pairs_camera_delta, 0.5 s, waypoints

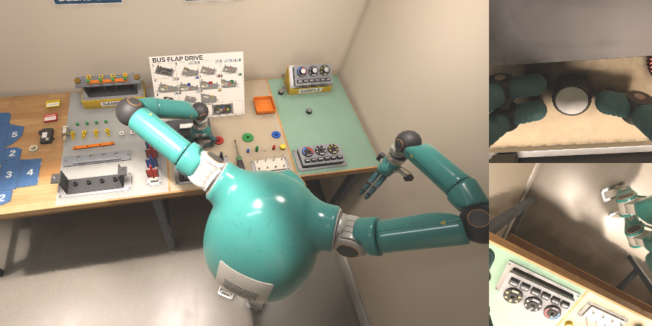R 475 67 1169, -8 55 83, -70 56 -44, 126, tips 0 -75 146, 12 74 147, -12 74 147. L -198 -76 1487, -8 56 83, 99 -1 10, 36, tips 0 27 130, 12 -26 130, -12 -26 131. Base. Camera 1217, 8 -55 -83

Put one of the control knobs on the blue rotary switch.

R: position x=+0 y=+1 z=-1 index index_x=+0 index_y=+0 index_z=+0 middle middle_x=+0 middle_y=+0 middle_z=+0 | L: position x=+1 y=+0 z=+0 grip=-15 thumb thumb_x=+0 thumb_y=-6 thumb_z=+0 index index_x=+0 index_y=+9 index_z=+0 middle middle_x=+0 middle_y=+9 middle_z=+0 | base forward=+0 left=+0 turn_left=+0.0
